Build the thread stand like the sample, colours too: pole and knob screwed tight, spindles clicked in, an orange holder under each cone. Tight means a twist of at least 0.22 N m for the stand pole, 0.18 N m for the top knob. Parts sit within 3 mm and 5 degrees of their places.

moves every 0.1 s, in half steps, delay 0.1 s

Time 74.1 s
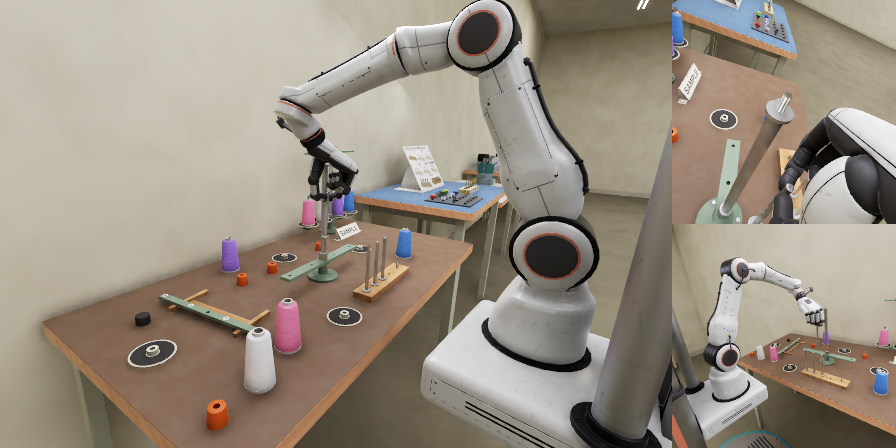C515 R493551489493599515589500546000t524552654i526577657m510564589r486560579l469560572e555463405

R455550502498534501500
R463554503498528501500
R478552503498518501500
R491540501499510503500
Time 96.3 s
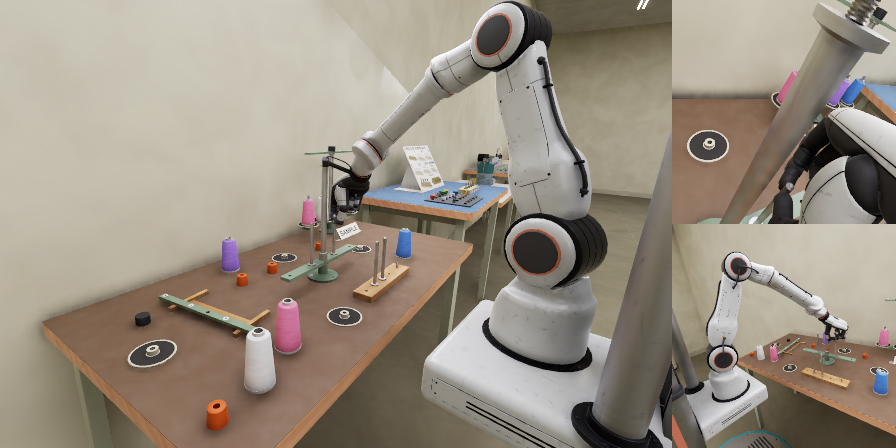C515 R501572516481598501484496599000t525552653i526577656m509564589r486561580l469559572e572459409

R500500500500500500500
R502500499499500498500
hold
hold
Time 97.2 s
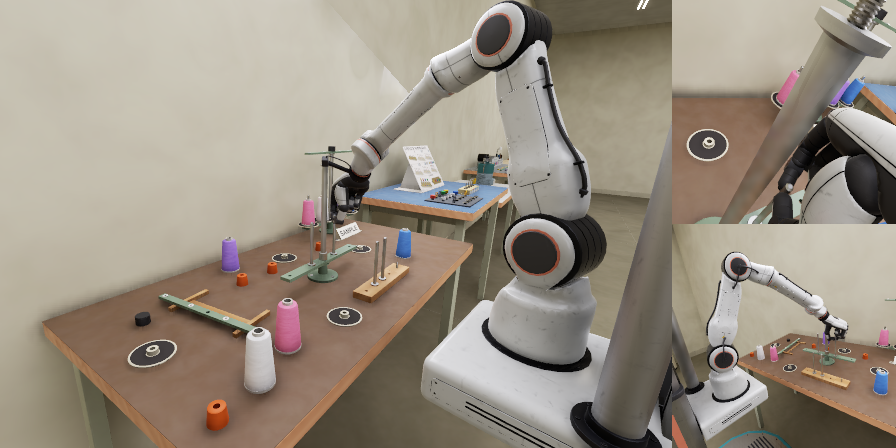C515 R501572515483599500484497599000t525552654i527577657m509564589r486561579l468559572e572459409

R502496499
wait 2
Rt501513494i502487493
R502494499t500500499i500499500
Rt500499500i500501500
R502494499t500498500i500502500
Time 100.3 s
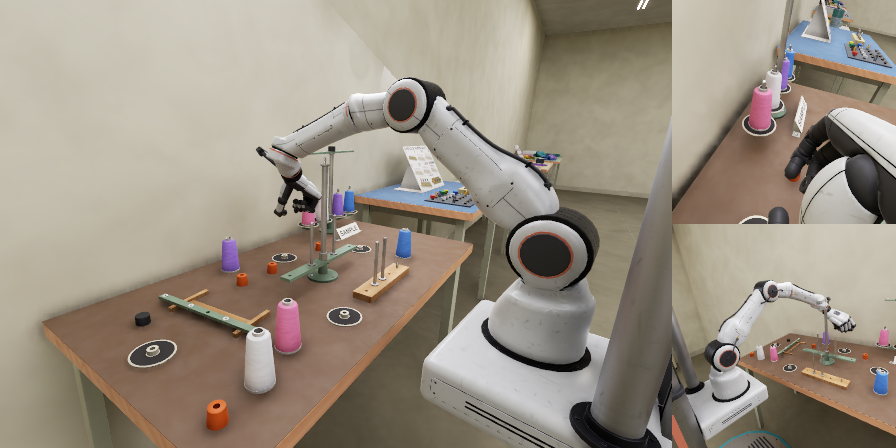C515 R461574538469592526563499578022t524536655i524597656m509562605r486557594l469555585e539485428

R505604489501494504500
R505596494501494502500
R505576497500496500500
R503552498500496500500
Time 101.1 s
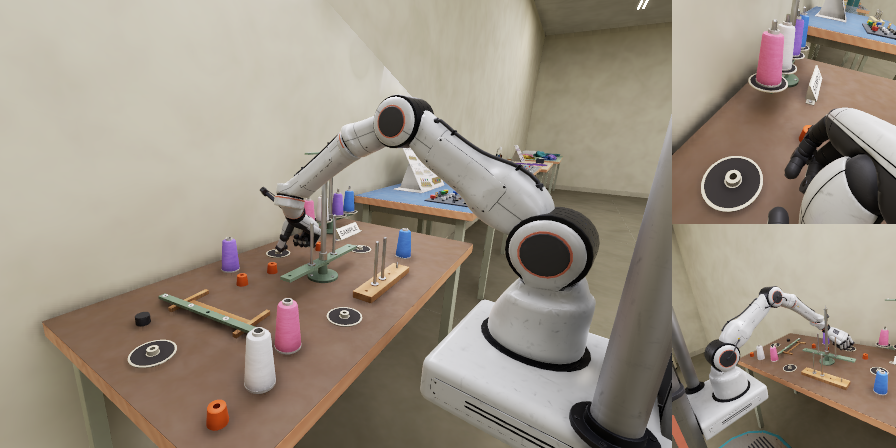C515 R462602536466591525559500581022t524536655i524597656m509562605r486557594l469555585e535493432

R496482508501502502500
R486468519503504505500
R474476537505508507500
R465496548506512508500
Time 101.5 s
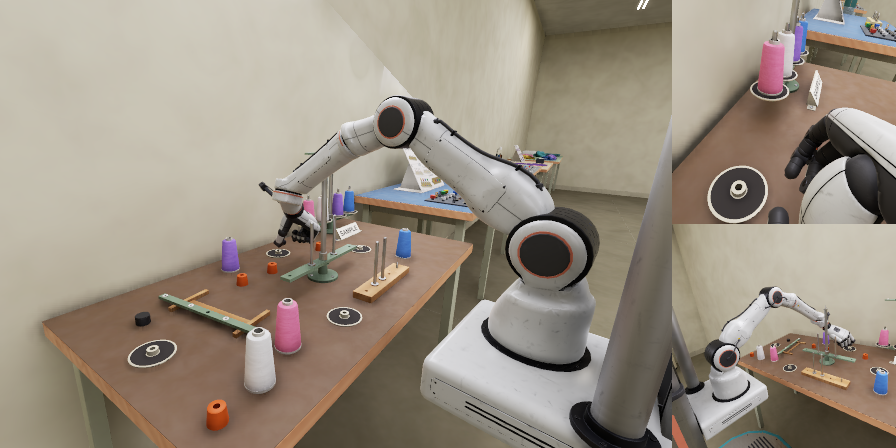C515 R458597541464589528561500579022t524536655i524597656m509562605r486557594l469555585e534495433

R471516539507510507500
R483522524506508505500
R494516509
R499504503
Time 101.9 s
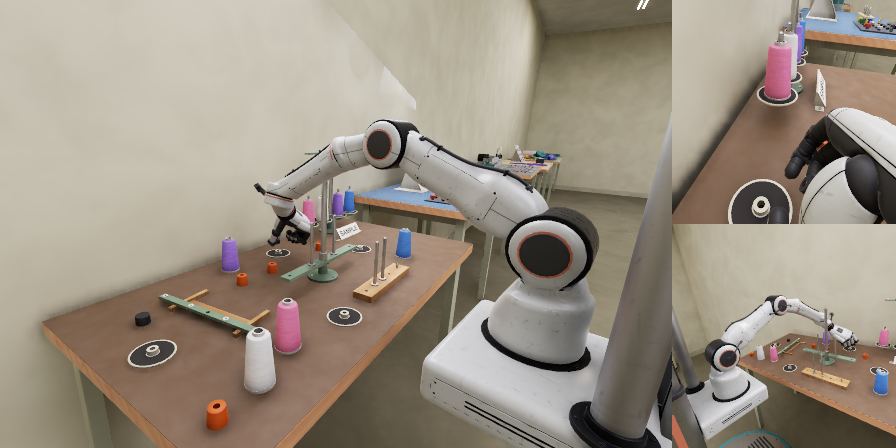C515 R454601547463587532566500575022t524536655i524597656m509562605r486557594l469555585e530504436

hold
hold
R491508508
R478520518
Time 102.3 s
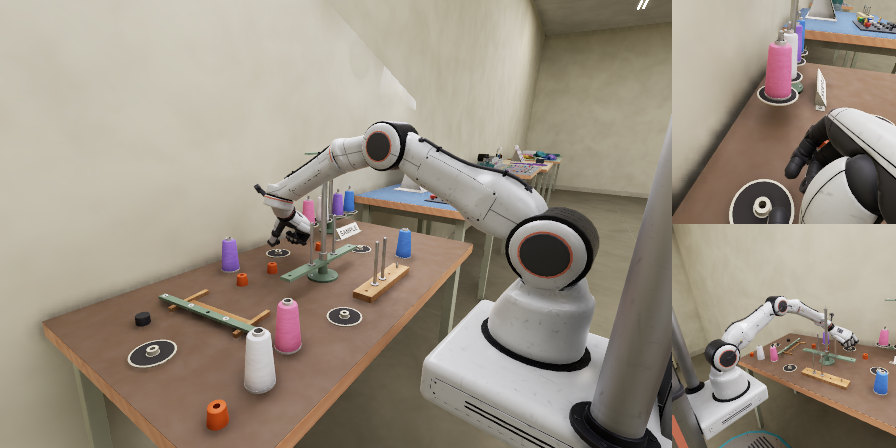C515 R453601548463587533566500575022t524536655i524597656m509562605r486557594l469555585e530505436

R475534520
R480540516
R490538510
R498530504
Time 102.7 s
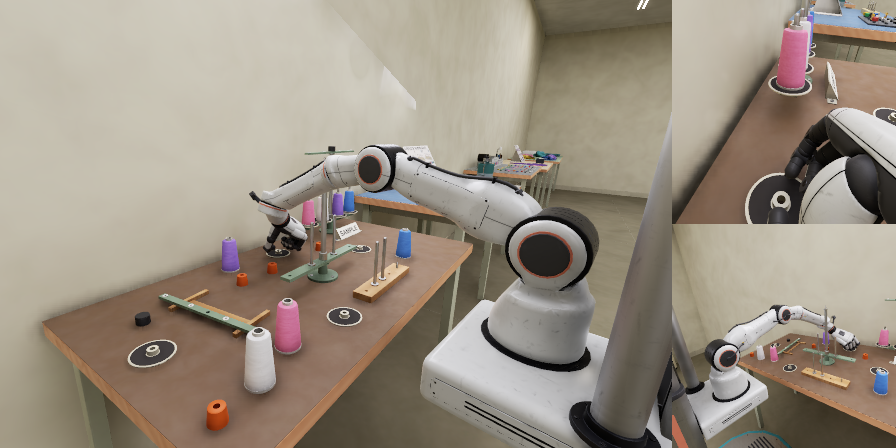C515 R448609552463587532566500575022t524536655i524597656m509562605r486557594l469555585e527517439

R500514500
R502504499
hold
hold
R502496499500498500500t500503500i500497500
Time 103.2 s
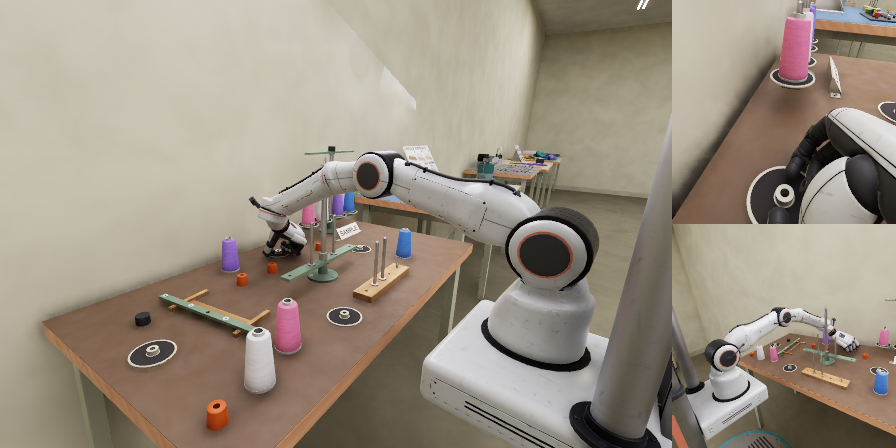C515 R448612552463587533566500575022t524536655i524597656m509562605r486557594l469555585e526521439

R500496500t501505500i501495500
Rt500505500
Rt500503500i500495500
Ri500495500
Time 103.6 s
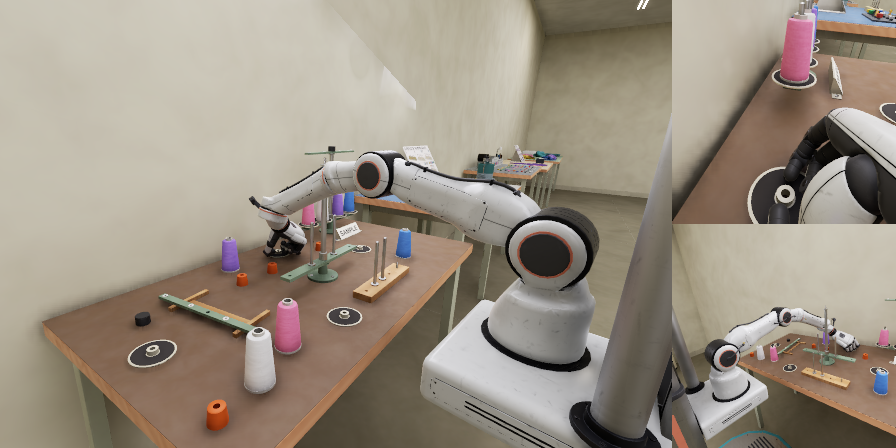C515 R448612552463587532565500576015t524540655i525593656m509562605r486557594l469555585e526521439

Rt500502500i500495500
Rt500502500i501495500
Rt500503500i501495500
Rt500504500i501495500
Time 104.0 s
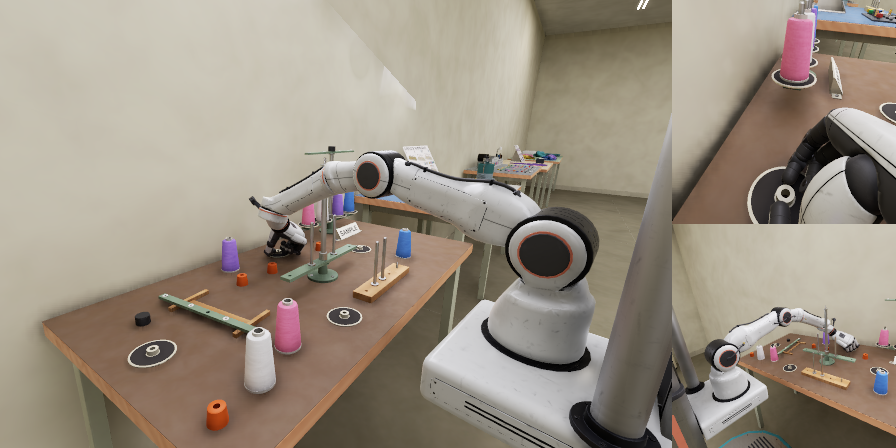C515 R448612552463587532565500576010t524543655i525587657m509562605r486557594l469555585e526521439

Rt500504500i500495500
Rt500499500i500499500
Rt500502498i500497498m500500499r500500498l501500499
Rt501506497i501494496m500500495r500500496l501501496
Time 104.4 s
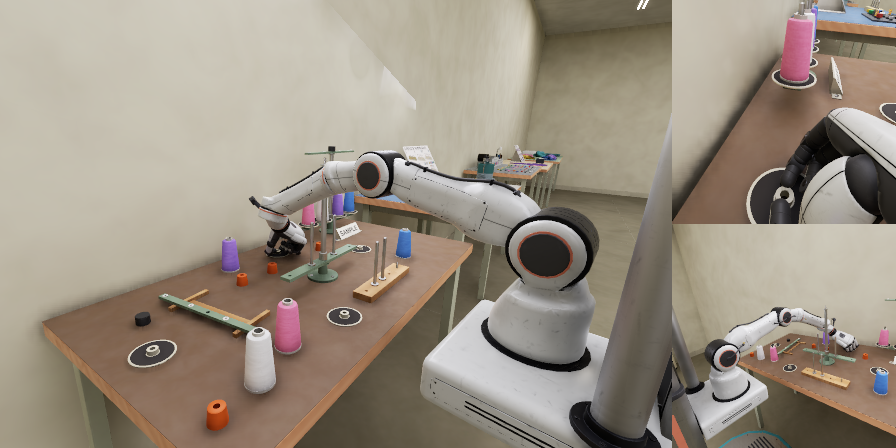C515 R448612552463587532565500576006t524544655i526583657m509562605r486557594l469555585e526521439

Rt501509496i501492495r500500496
Rt501508497m500500495r500500496l501501496
Rt501509497i502491497m500500495r500500496l501501496
R502494499r500500496
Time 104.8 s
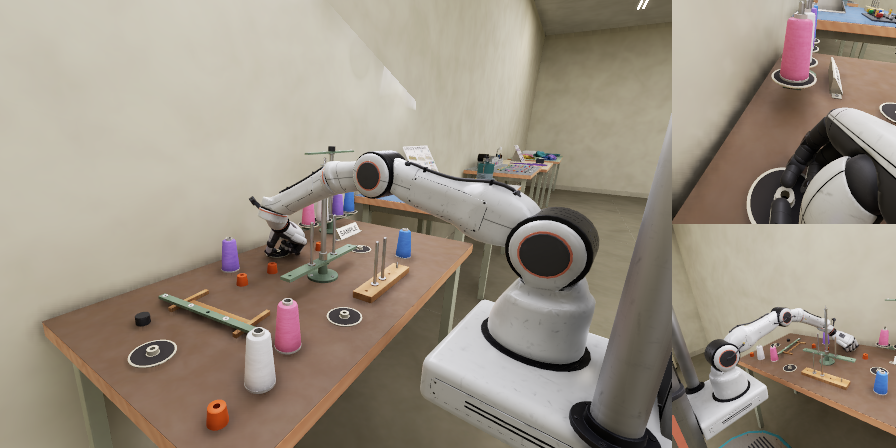C515 R448612552463587532565500576005t525546654i526582656m509562600r486557589l470556580e526521439

R503482493500498500500m500500496r500501496l500501497
R503466483m500500496r500501496l500501497
R504448463500500500500
R505436441500504500500m500501496r499501496l500501497
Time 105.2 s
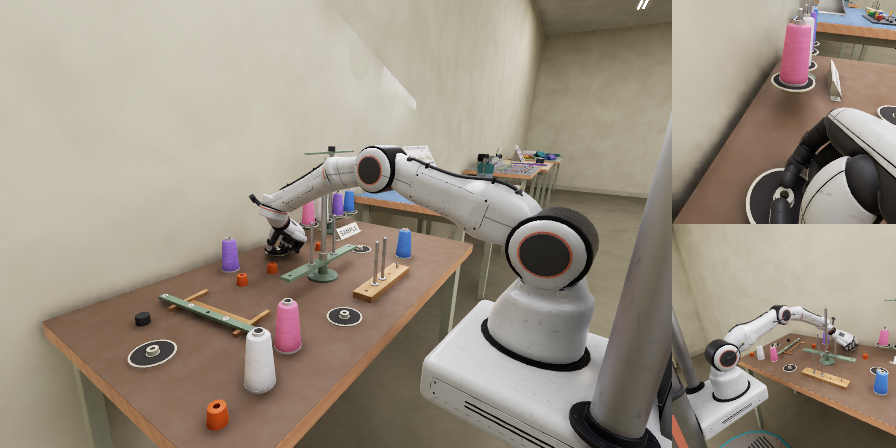C515 R448609551462587532565500576004t525546655i526582657m509562594r486558584l470558576e527516438

R507428425500508500500
R509424418499512498500
R512424419499514498500m500501498r500502499l500501499
R515424419499516498500
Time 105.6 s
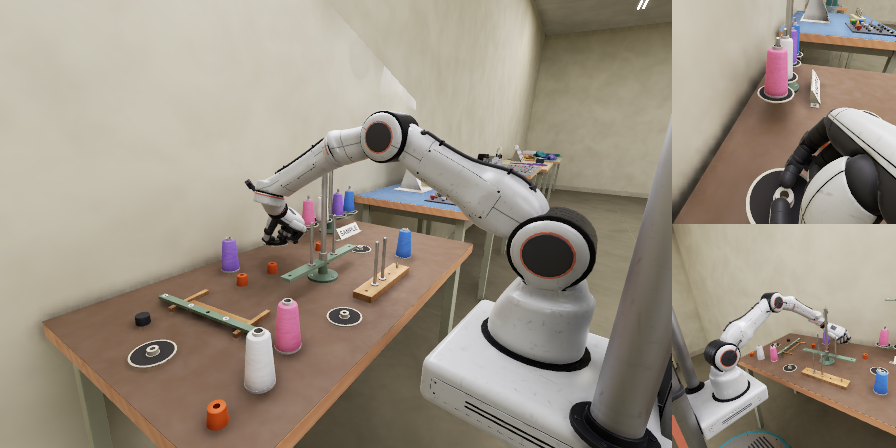C515 R450592534464586535570500572005t525546655i526582657m509563590r486558580l469559573e529494426

R519424421497518499500
R522422422497520499500r499502499
R527422423498522497500
R531426425498524497500
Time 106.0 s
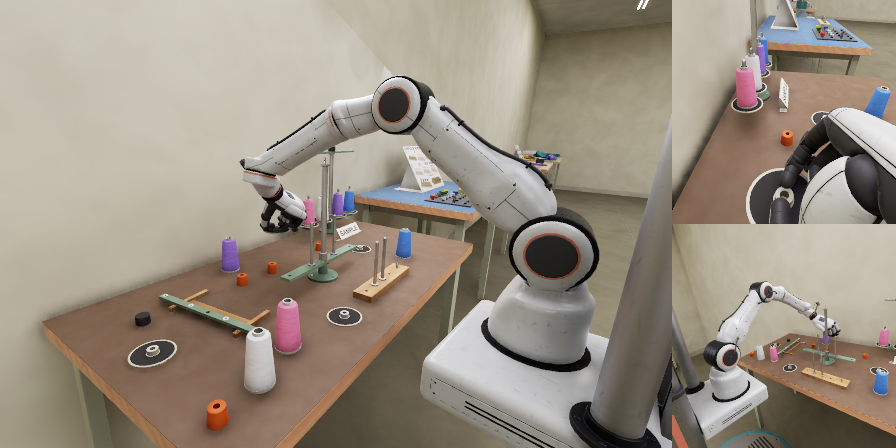C515 R454575517469586540579500562005t525546655i526582657m509564589r485561579l469560572e534482416

R539428427497526499500
R547430431497526499500
R559436435499530498500
R572448438499534498500
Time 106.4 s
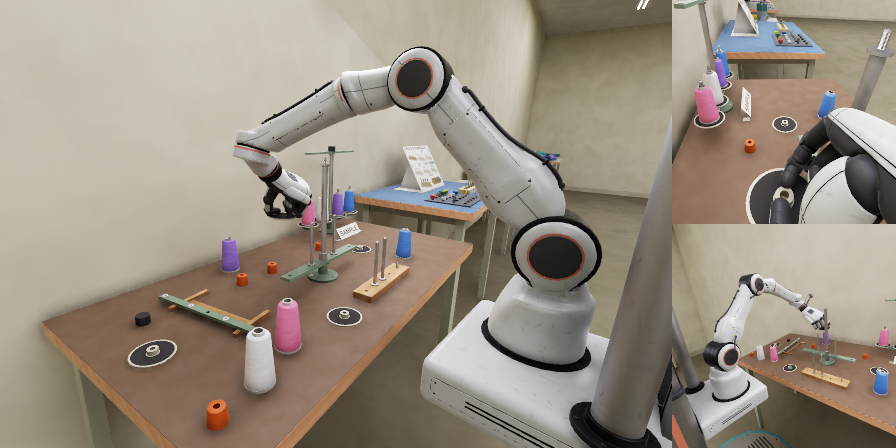C515 R462561503476586544588500548005t525546655i526582657m509564589r485561579l469560572e538475410

R582474450499534498500
R584500464499530498500
R562522481498518497500
R539532493
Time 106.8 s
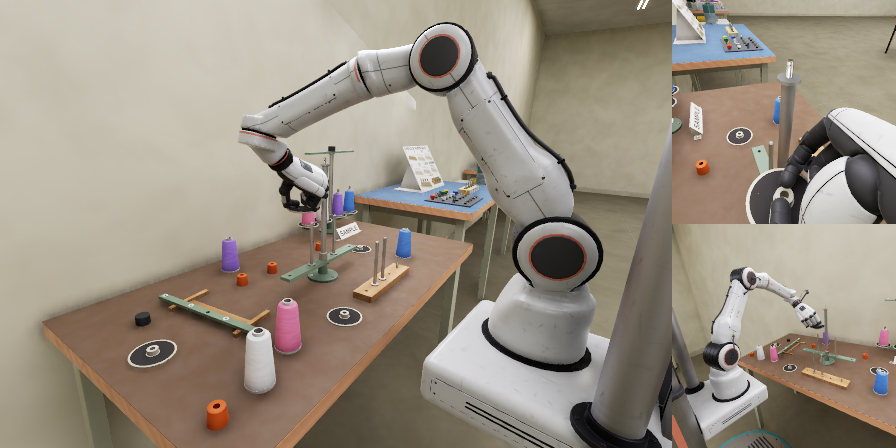C515 R481555492487586549597500525005t525546655i526582657m509564589r485561579l469560572e546468404

R518524498
hold
R502498499
hold
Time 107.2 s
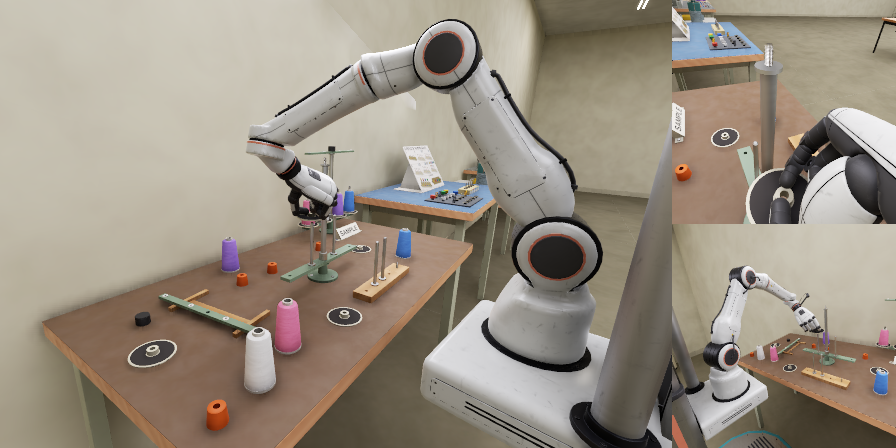C515 R484559491489587549597499524005t525546655i526582657m509564589r485561579l469560572e546468405

R503500501
R504506499497500499500
R506512498496500498500
R504516499
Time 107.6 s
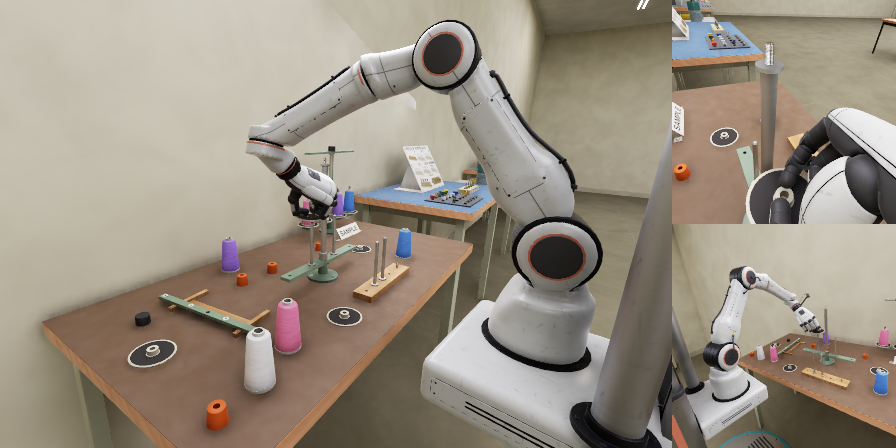C515 R484560491489587548597499524005t525546655i526582657m509564589r485561579l469560572e546468405

R503516501
R503518501
R502520499
R502534499
